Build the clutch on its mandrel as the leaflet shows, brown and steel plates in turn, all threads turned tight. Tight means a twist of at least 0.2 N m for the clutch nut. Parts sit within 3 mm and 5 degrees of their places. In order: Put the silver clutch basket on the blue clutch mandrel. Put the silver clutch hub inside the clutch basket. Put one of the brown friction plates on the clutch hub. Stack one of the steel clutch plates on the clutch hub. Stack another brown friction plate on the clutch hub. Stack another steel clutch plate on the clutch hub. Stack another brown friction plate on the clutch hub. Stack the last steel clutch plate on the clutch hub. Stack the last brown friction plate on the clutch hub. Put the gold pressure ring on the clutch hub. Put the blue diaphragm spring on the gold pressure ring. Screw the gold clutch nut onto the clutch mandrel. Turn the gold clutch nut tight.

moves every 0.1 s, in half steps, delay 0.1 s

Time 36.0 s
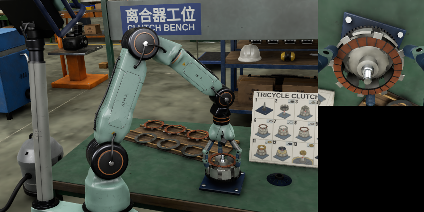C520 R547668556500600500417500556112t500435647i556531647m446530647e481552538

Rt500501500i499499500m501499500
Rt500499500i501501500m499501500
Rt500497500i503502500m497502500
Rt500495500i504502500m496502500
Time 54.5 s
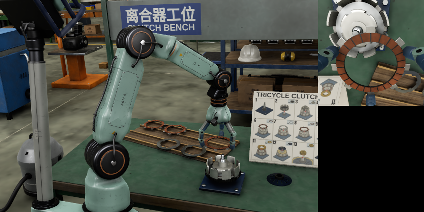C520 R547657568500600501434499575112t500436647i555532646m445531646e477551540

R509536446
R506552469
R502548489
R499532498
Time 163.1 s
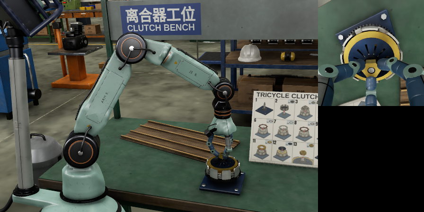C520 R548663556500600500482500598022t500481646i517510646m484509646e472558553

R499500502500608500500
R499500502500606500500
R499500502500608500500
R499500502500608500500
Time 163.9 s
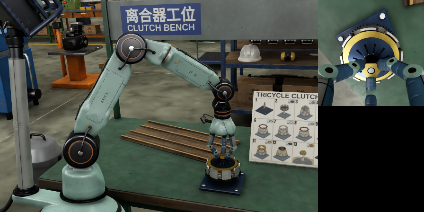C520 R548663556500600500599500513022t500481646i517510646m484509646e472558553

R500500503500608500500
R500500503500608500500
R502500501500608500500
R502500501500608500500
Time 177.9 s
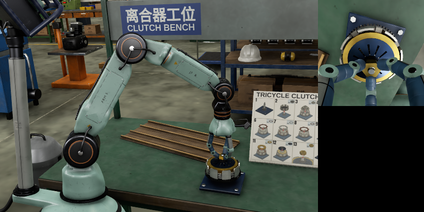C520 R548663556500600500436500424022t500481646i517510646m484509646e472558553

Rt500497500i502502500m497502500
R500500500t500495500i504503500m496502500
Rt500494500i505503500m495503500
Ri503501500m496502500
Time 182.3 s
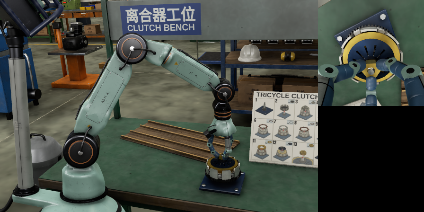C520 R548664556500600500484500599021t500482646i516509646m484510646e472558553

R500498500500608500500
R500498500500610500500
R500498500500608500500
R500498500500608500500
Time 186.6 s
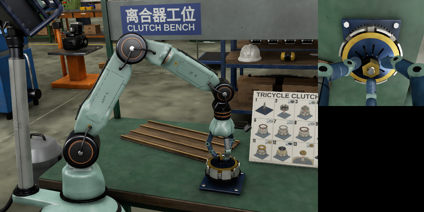C520 R548664556500600500430500428037t500474646i523513646m478514646e472558553

R500498500500414500500t500504500i496498500m503498500
R500500500500446500500t500504500i496498500m503498500
R500500500500480500500t500504500i496498500m503498500
Rt500504500i496498500m503498500
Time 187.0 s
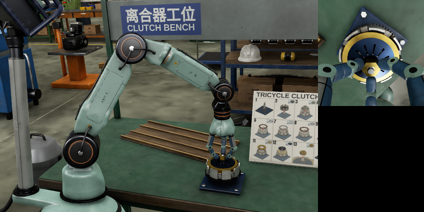C520 R548664556500600500473500404027t500479646i518511647m481511646e472558553

Rt500499500i501500500m503498500
Rt500501499i499499499m500499500
Rt500511495i486492493m512493494
Rt500519491i476486486m521488487
Rt500519490i476486485m522488486
Rt500518491
Rm521488487
hold
R500498500500504500500
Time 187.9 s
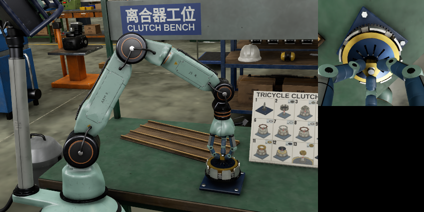C520 R548664556500600500474500404021t500482646i516510646m484509646e472558553

R500498500500520500500
R500498500500538500500
R501498498500546500500t500519491i475486485m521486486
R501498498500546500500t500522488i471487481m523483483
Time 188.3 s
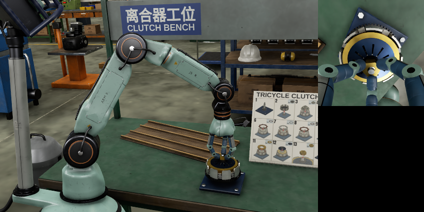C520 R548664556500600500460500408021t500482646i518508646m486511645e472558553

R501498498500548500500t500524486i467487478m524480480
R501498498500548500500t500525486i465488477m524478480
R501498498500548500500i464490477m522476480
R502498497500544500500i462492477m519473481
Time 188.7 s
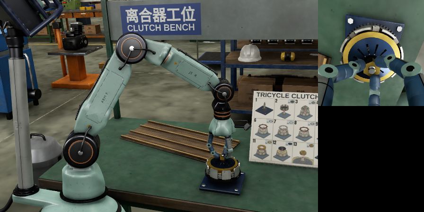C520 R548664557500600500431500428022t500481646i520504646m490515645e472558553

R504500495500530500500i461495476m516471481
R501500496
R496502502499504502500t501524486i467501482m518467479
Rt500519489i473493482m524476479
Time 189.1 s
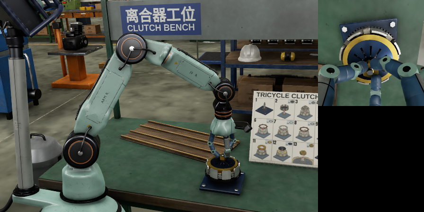C520 R549663555501600501417501444015t500487643i514499643m489517645e472558552

hold
R494506505500502500500
R495508506499514502500
R495508506500524503500
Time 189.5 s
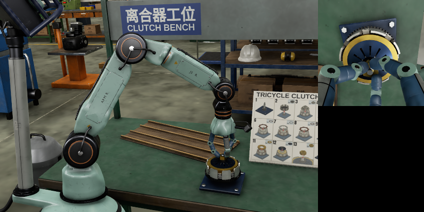C520 R549663555501600500417501445015t500487643i514498643m490517645e472558552

R496506505500518503500
R495506504
hold
hold
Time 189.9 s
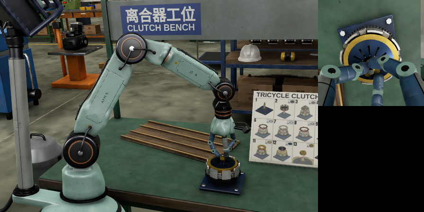C520 R549663556501600500410500456015t500488643i514496643m494519644e472558553

Rt500515491i476494484m519479482
Rt500504497i488501493m509485491
Rt500490502i505510502m492495500
Rt500485504i512515505m484499504
Rt500483505i514517506m481500505
Rt500486504i512514504m483502504
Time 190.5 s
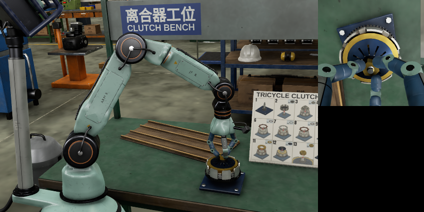C520 R548663556500600500410500456029t500477646i521504645m486517645e472558553

R500502500500500500500t500497500i503510501m490497501
Ri498504500m498496500
Rt500503499i496500499
hold
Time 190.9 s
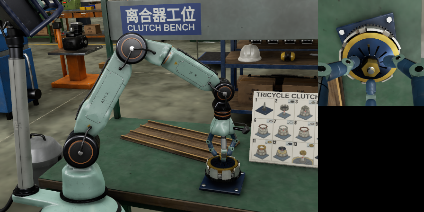C520 R548663556500600500410500456044t500471647i526515647m474515647e472558553

hold
hold
R500502500500468500500
R500502500500436500500
R500502500500426500500
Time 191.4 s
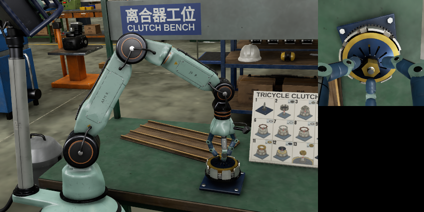C520 R548664556500600500415500448040t500472647i524514647m476514647e472558553

R500504500502424501500t500505500i496497500m505497500
R500504500502424501500
R500502500501430498500t500505500i496498500m505497500
R500500500501456498500t500505500i496498500m505497500
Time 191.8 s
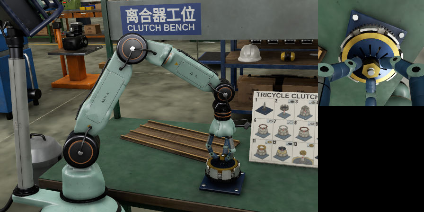C520 R548664556500600500456500410033t500476647i522512647m479512647e473558553

R500500500t500505500i496498500m505497500
Rt500505500i496498500m505497500
Rt500499500i496497500m501500499
Rt500507497i492495496m510495495
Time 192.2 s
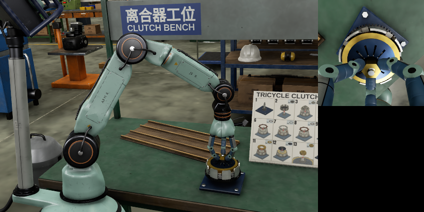C520 R548664556500600500475500403025t500480647i518510647m483510648e472558553

Rt500517491i480489488m522488486
Rt500520490i477487485m525486484
hold
hold
R500498500500524500500
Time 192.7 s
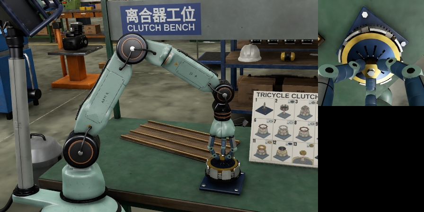C520 R548664556500600500474500403021t500482646i516509646m484509646e472558553

R500498500500550500500
R500500500499560502500t500519490i476488485m524484484
R503500500499556502500t500522488i471488482m524481482
R503498500500536500500t500524486i466489478m525477479
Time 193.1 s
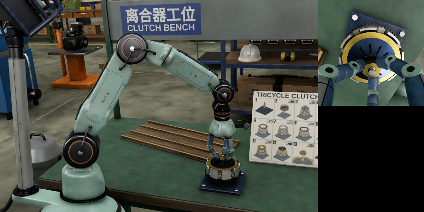C520 R548664556500600500443500418022t500482646i520505646m488512646e473558553

Rt500526485i464490477m525474478
Ri463491477m523473478
Ri463492477m523472478
R502498497498506499500
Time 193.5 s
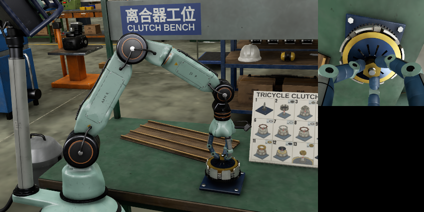C520 R548664557500600500435500424022t500482646i520505646m489513646e473558553

R502498497498524499500i463493476m522471477
R501498498500538500500
R502498497500530500500t501525485i462494476m522470477
hold
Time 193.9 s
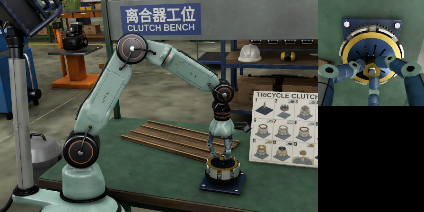C520 R548665557500600500424500436022t500482646i520504646m489513646e472558553

Rt501525486i462496477m521468477
Rt501525485m521467476
Rt501520489i468494482m519474482
Rt500507497i489498496m507492496
Rt500499500i501501500m499501500
R501498498500504500500t500497500i502502500m497501500
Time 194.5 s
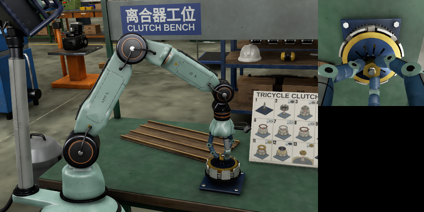C520 R548664557500600500422500437024t500480646i521504646m489514646e472558553

R501500498t500496500i504503500m496501500
Rt500489500i508509500m486503500
Rt500489500i506509501m485504500
Rt500494500i503507500m490500500
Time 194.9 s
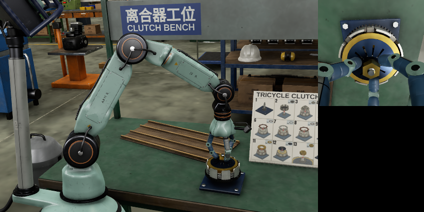C520 R548664556500600500421500438035t500474647i525508646m483516646e472558553

Ri500503500
Rt500501500m500498500
R500498500t500494500i505504500m494502500
R500486500
R500470500
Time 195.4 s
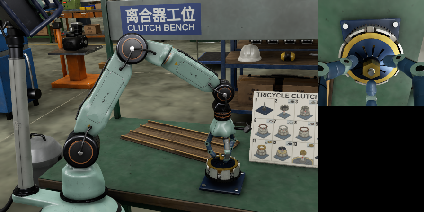C520 R548664556500600500421500438050t500467647i528515646m472517646e472558553

R498448499i502502500m498501500
R498432499
R500424500
R500424500
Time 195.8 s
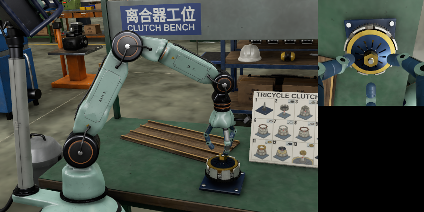C520 R548654556501600500421500438060t500462647i532519647m467519647e468556552

R502434501
R500448500
R500466500
R500478500
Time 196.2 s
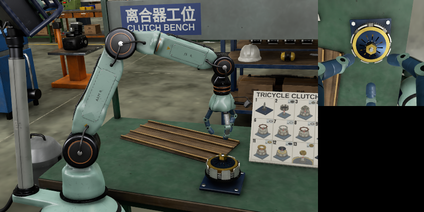C520 R548641556500600500421500438060t500462647i533519647m467519646e464553551

hold
R500498500
hold
hold
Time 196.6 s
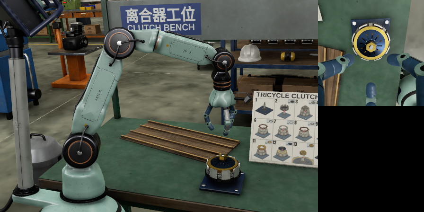C520 R548636556500600500421500438060t500462647i533519647m467519647e463553551

hold
hold
hold
hold
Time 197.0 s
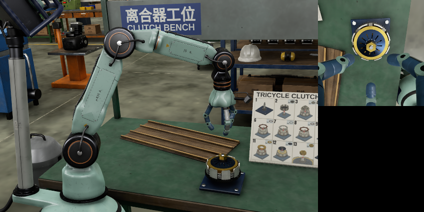C520 R548636556500600500421500438060t500462647i533519647m467519647e463553551

hold
hold
hold
hold
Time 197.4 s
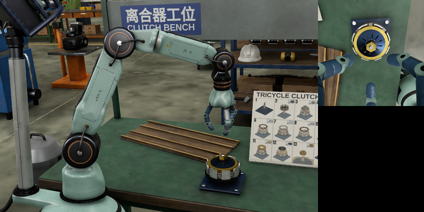C520 R548636556500600500421500438060t500462647i533519647m467519647e463553551

done
